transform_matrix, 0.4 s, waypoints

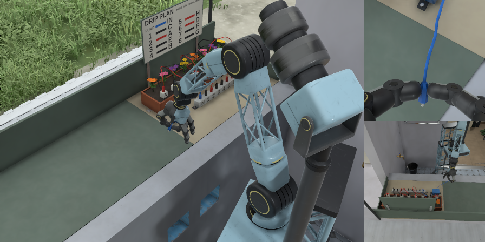R 618 -262 1027, 32 -9 -94, -94 -17 -30, 7, tips 0 -16 157, 30 102 172, 0 13 159, -30 96 175. Camera -88 957 2276, 36 -67 -65, -88 -47 0
matrix: 0.133 -0.937 0.322 0.618 -0.981 -0.171 -0.092 -0.262 0.141 -0.303 -0.942 1.027; gripper: 0.007; thumb: 0.000 -0.016 0.157; index: 0.030 0.102 0.172; middle: 0.000 0.013 0.159; ring: -0.030 0.096 0.175

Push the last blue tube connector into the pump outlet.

matrix: 0.223 -0.830 0.512 0.633 -0.888 -0.390 -0.244 -0.324 0.402 -0.400 -0.824 1.063; gripper: 0.000; thumb: 0.000 -0.002 0.148; index: 0.030 0.094 0.176; middle: 0.000 -0.010 0.143; ring: -0.030 0.094 0.177
